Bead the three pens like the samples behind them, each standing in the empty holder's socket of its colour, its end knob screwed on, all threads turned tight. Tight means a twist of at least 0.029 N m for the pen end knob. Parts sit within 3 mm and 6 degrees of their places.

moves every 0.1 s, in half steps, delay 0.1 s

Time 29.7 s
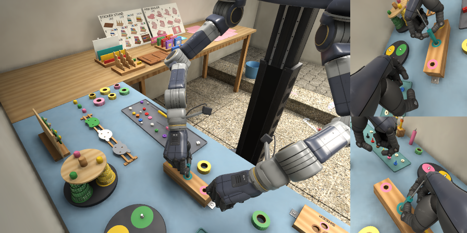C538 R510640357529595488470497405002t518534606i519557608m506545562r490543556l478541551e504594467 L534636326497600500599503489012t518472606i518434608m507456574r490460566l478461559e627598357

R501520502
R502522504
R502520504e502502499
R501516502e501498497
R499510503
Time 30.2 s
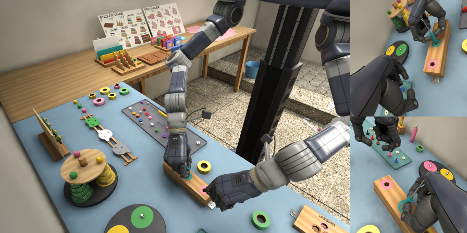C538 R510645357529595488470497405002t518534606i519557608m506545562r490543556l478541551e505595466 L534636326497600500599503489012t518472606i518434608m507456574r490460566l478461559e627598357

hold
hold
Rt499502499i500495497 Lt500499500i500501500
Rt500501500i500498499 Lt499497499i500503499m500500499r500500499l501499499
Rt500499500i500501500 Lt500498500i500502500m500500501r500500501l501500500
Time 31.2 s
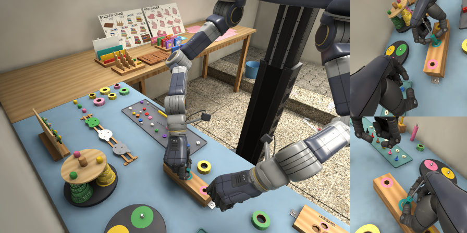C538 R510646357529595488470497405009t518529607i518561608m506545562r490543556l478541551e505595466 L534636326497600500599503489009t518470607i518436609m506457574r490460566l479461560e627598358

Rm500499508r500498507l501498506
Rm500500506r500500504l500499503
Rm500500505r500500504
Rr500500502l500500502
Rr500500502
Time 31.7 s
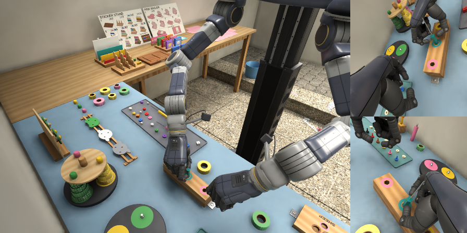C538 R510646357529595488470497405013t517528606i517567607m506544573r490541563l478540556e505595466 L534636326497600500599503489009t518470607i518436607m507457574r490460566l479461560e627598358

Rr500500502
R501494502l501500502 L500498506
R501482502r500499501 L503498527500494500500e511508506
R499464503 L505498552500486500500e521522519
R498436505 L505500580500480500500e526536537
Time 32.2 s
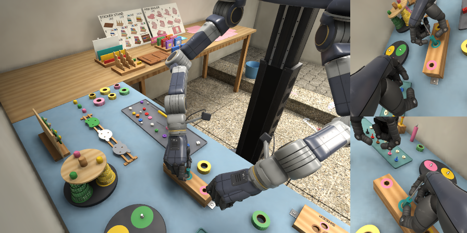C538 R510644356529595488470497405013t517528606i517567608m506543574r490541566l479540559e504594467 L534636330497600500600503492009t518470607i518436607m507457574r490460566l479461560e630601360

R496414506 L505500600500476500500
R494410507 L502500608500472500500
R495418513 L496502610500472500500
R487442536501496502500e477480523 L487504608500472500500
R476466562500492506500e476492547 L479506604500472500500
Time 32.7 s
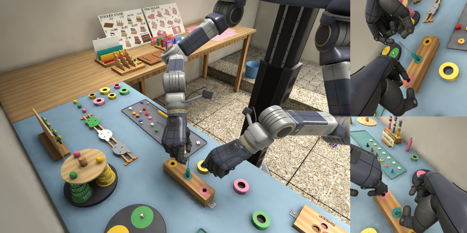C538 R508622359528595488471497404013t517528606i517567608m506543574r490540566l479540559e498587469 L534636357497600500599503517009t518470607i518436607m507457574r490460566l479461560e633613376

R468480583502490510500e480502565 L470512604500472500500
R466488595504488509500e485506573 L463514602500472500500
R467492596504486509500 L456518597500472500500
R467498596503486512500 L449520591498472501500
R467506596503486512500 L446522588498472501500
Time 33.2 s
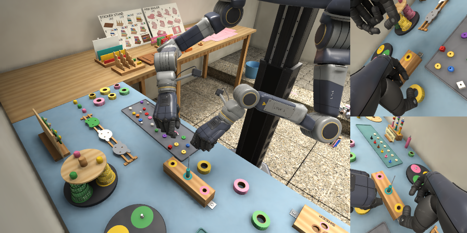C538 R499618383520598492481496402013t517528606i517567608m506543574r490540566l479540559e495590490 L524641385497600499591503542009t518470607i518436607m507457574r490460566l479461560e620617384

R464510595503486512500e509508579 L443522587501472502500e409480499
R466512595502488510500e513506577 L441522588501472502500e401474507
R466514595502488510500 L441520588501472502500e397472524
R467516596503486512500 L444520589501474502500e399470538
R468516594503486512500 L449520584501474502500e406466550
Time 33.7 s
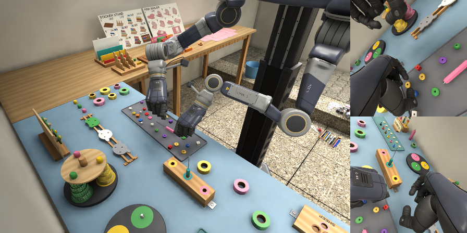C538 R488622410510599496494496400013t517528606i517567608m506543574r490540566l479540559e500593513 L507647409497600498576503565009t518470607i518436607m507457574r490460566l479461560e593610389

R469516591502488510500 L460514569501480502500
R471514586502488510500 L474508546501486502500
R479510568501490508500 L488504522
R486506545500494506500
R494504522
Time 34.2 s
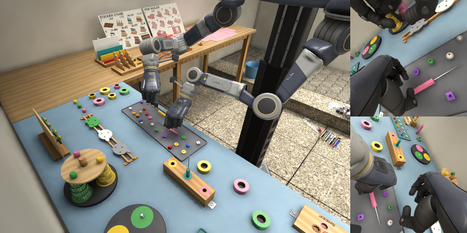C538 R480626432501600496505496400013t517528606i517567608m506543574r490540566l479540559e509595526 L498650423497600497566504575009t518470607i518436607m507457574r490460566l479461560e582605397

L504498498500500500500
hold
R502498499
hold
hold
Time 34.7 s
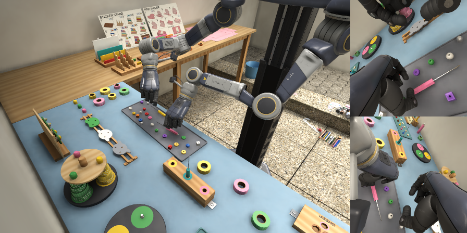C538 R479626434500600497505497400013t517528606i517567608m506543574r490540566l479540559e510595527 L498650422497600497566504575009t518470607i518436607m507457574r490460566l479461560e582605397

R504498498 L504500498
R505496496 L505500496
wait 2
R503500501
hold
L503508501
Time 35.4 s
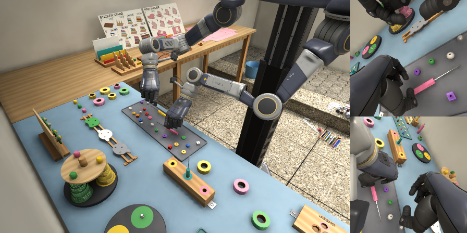C538 R479626433500600497505497400013t517528606i517567608m506543574r490540566l479540559e510595526 L499650422497600497566504575009t518470607i518436607m507457574r490460566l479461560e582606397

L503524503
L503532503
L503532501
L503530501
L504526500
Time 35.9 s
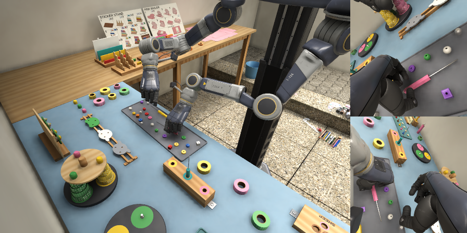C538 R479626433500600497505497400013t517528606i517567608m506543574r490540566l479540559e510595526 L499659422498600497566504575009t518470607i518436607m507457574r490460566l479461560e583607398

L503516501
L502506499
L502500499
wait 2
Lt500495500i501505501
hold
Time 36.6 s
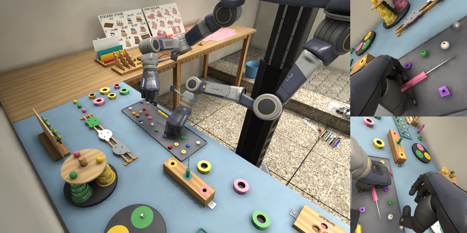C538 R479626433500600497505497400013t517528606i517567608m506543574r490540566l479540559e510595526 L499661422497600497566504575009t518470607i518436607m507457574r490460566l479461560e583607399

hold
Li500506500
Lt500503499i500502499
Lt500500498i500504497m500500498r500500498l500500498
L503496501t501498498m500500497r500500497l501500497
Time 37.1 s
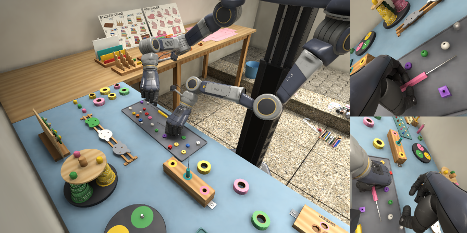C538 R479626433500600497505497400013t517528606i517567608m506543574r490540566l479540559e510595526 L499661422497600497566504575003t517468606i518442608m507457574r490460566l479461559e583607399

L503488501t501496498m500500497
L504474498i500503500m500500497r500500497l501499497
L504460494t500497499m500500497r500500497
L508452484506504504500m500500497l500500498
L515454468516508513500t500496499i501504498m500500497r500500497l500500498e542516456
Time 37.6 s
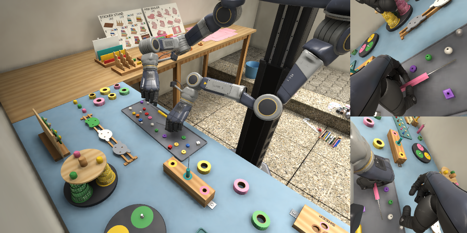C538 R479626433500600497505497400013t517528606i517567608m506543574r490540566l479540559e510595526 L499653421496600499567503574001t518466606i518443608m507456569r490460561l479460555e585608396

R505498496502502499500 L520460455523510519500m500500497l500500498
R510496492503510497500 L522464449526510520500m500500497r500499498l500499498
R512496486505520491500 L521466448528512521500
R515496483505526485500e489498489 L521466446528512521500
R516496480504530483500e491498489 L521466446527512519500t499496498m500499499r500499499l500499499
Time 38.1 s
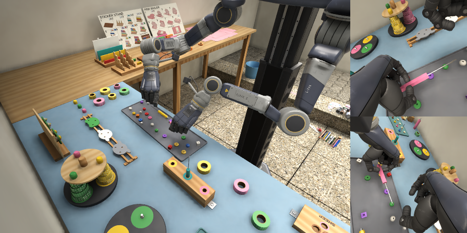C538 R481625431507600500492500400013t517528606i517567608m506543574r490540566l479540559e508595525 L504643408479594525574499567001t518466606i519443608m507456565r490459559l479459553e607616388

R517496480504532483500 L521468446529512518500
R519498477504532483500 L521468446529510518500
R519498477502532484500 L521466446529510518500i501505498r499499499
R517496480502532484500 L521466446530512515500
R517496480501532482500 L521468448530512515500
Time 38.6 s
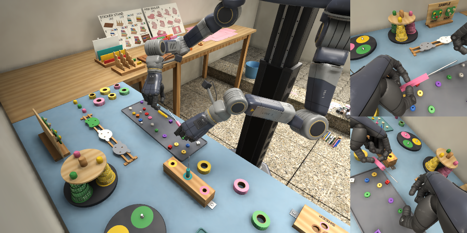C538 R486625425523597498462507408013t517528606i517567608m506543574r490540566l479540559e507597520 L509633394468579553581494558001t518465606i519443608m507455564r490458558l478459552e620619388

R517496478499532483500 L520468448530512515500
R517496480497532484500 L520468450531512513500
R517496480497534482500e504512490 L516470456527510513500e505490472
R519496479497532482500 L513476469519506509500
R519496479495532483500 L510486483513504505500
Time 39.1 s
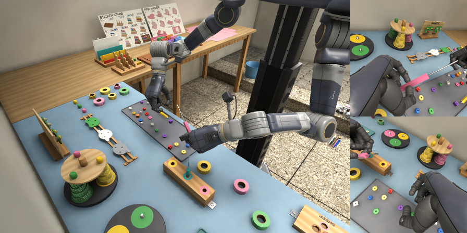C538 R491624418537592486437514423013t517528606i517567608m506543574r490540566l479540559e509601516 L513624382466559573587491548001t518466606i519443609m507455564r490458557l478459552e623617383

R517498480493532483500
R517498480493532483500 L503498501
R517496480494532485500 Lt500497499
R517496480492532486500
R517498480489532485500
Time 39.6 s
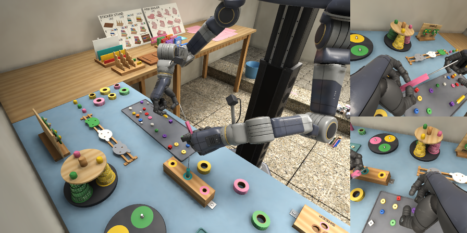C538 R496623411544584467419521445013t517528606i517567608m506543574r490540566l479540559e515607512 L513624381466556575588491547001t518466606i519443609m507455564r490458557l478459552e623617383

R520498481489532485500e528522488
R520496481490532487500
R517496480488534488500
R519496479486534488500
R519498479486532488500
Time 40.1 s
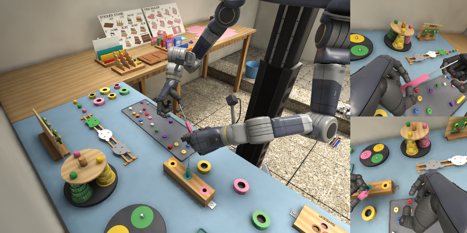C538 R500622404540573445409528470013t517528606i517567608m506543574r490540566l479540559e525614508 L513624381466556575588491547001t518466606i519443609m507455564r490458557l478459552e623617383

R519498479486532488500
R520498481487528490500
R522498480489522494500
R526498474492514497500e508506484
R533498465497506499500
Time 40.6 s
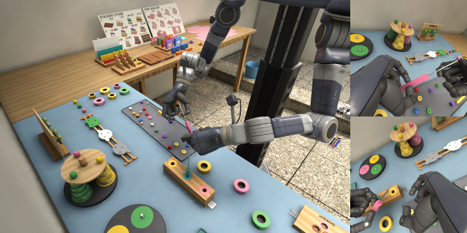C538 R506621397531563429406533489013t517528606i517567608m506543574r490540566l479540559e535620503 L513624381466556575588491547001t518466606i519443609m507455564r490458557l478459552e623617383

R533500465
R532500467
R524498479
R512498493
hold
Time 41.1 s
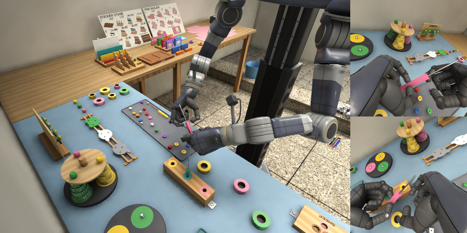C538 R512621390530563429406533490013t517528606i517567608m506543574r490540566l479540559e530619498 L513624381466556575588491547001t518466606i519443609m507455564r490458557l478459552e623617383

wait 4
R501500502 L501500502
hold
hold
L501500502
hold
hold
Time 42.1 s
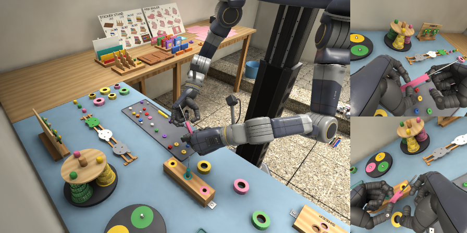C538 R512622390530563429406533489013t517528606i517567608m506543574r490540566l479540559e531619498 L513624381466556575588491547001t518466606i519443609m507455564r490458557l478459552e623617383

R500498500496504495500
R500496496492506490500
R500494489486510487500
R499494487485512485500
R500494489488508488500
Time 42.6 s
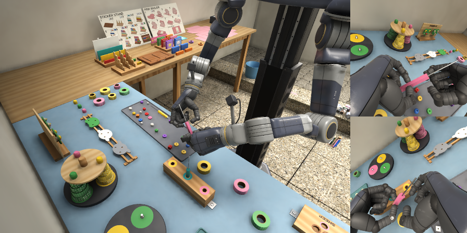C538 R512620387531554421409541493013t517528606i517567608m506543574r490540566l479540559e534620498 L513624381466556575588491547001t518466606i519443609m507455564r490458557l478459552e623617383

R500492489492506492500
R500492489
R497490488e471490493
Re477490497
Lt501496499i500504497
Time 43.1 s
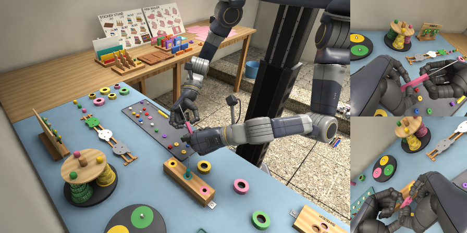C538 R511618384530550419410544494013t517528606i517567608m506543574r490540566l479540559e530619496 L513624381466556575588491547001t518466606i519443609m507455564r490458557l478459552e623617383

R501498502
hold
Rt500504500i500496500
Rt500505500i500495500
hold
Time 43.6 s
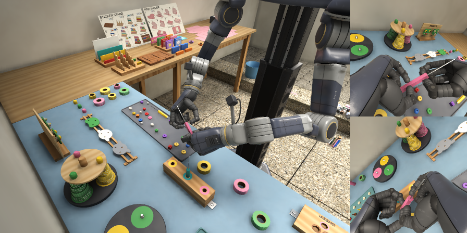C538 R511618384530550419410544494008t517530606i518564608m506543574r490540566l479540559e530618496 L513624381466556575588491547001t518466607i518444608m507455564r490458557l478459552e623617383

Ri501495500
Ri501495500
Rt501501500i501495500
Rt500502500i500495500
Rt500503500i499500500
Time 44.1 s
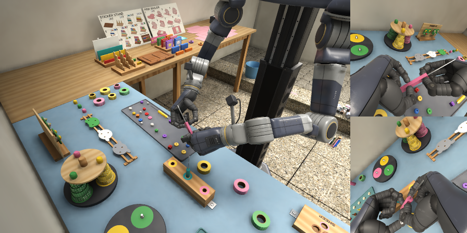C538 R511618384530550419410544494002t517533606i519558608m506543574r490540566l479540559e530618496 L513624381466556575588491547001t518466607i518444608m507455564r490458557l478459552e623617383

Rt500499500i500499500
Rt501501499i501497498m500500499r500500499l500500499
Rt501503498i501494497m500500497r500500497l500500497
hold
Rt500504498m500500497r500500497
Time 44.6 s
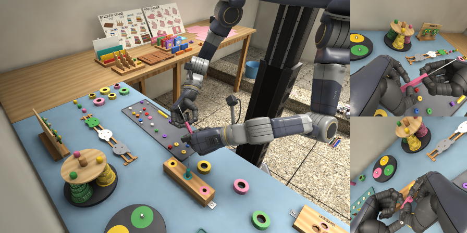C538 R511618384530550419410544494001t518534606i518557608m506544571r490540563l479540557e530618496 L513624381466556575588491547001t518466607i518444608m507455564r490458557l478459552e623617383

Rt500504498m500500497r500500497l501501498
Rm500500497l501501498
Ri501495498m500500497r500500497l501501498 Lt500497498i501503498
Rm500500497r500500497l500500498 Lt500499500i500501500
L501498502t500501500i500499500
Rm500500497r500501497l500500498 Lt500502500i499498500
Lt500504501i499496500
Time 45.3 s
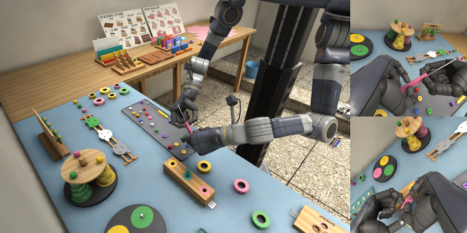C538 R511618384530550419410544494001t518534606i519557608m506544566r490540558l479540553e530618496 L513624381466556575588491547003t518467607i518443608m507455564r490458557l478459552e623617383

Lt500505500i499495500
Rm500501498r499501499l500501499 Lt500507501i499492500m500501504r500502503l500501502
Lt499503499m500501507r501503504l501503503
Lm500501507r500501506l501502504
Rr500502499 Lm500500505l501502503
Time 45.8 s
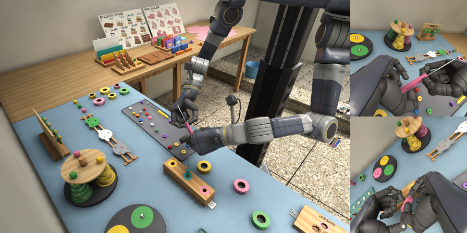C538 R511618384530550419410544494002t518534606i519557608m506545563r490542556l478542551e530618496 L513624381466556575588491547013t517473607i517434608m507457571r490460561l479461555e623617383

Lm499500503r500499503l500500502
Lr500500502l500500502
Lm500500501r500500502
Lm500500501l500500502
L504496500r500500501
L510488487
L514478470
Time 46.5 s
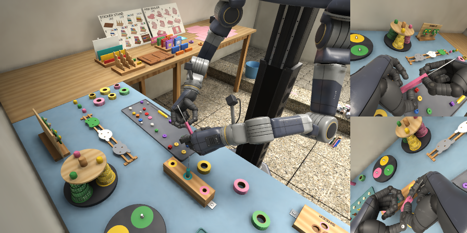C538 R511618384530550419410544494002t518534606i519557608m506545563r490543556l478542551e530618496 L513623381466556575588490547013t517473607i517433608m506457574r490460566l478461559e623617383

L519474457497502499500
L522478449492506497500
L523490441484512494500
R504498498 L521498431477516492500
R511496489506496504500 L521502426473518492500
